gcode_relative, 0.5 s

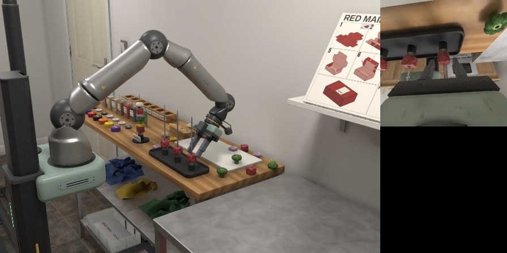R 450 -176 956, -64 1 -77, -2 -100 0, 45. Base. Camera -402 -1340 1532, 55 77 -31, 81 -58 0

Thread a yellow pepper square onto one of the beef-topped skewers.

G91 G1 X50.7 Y89.8 Z5.3 A0.1 B-2.8 C-5.3 S45.4
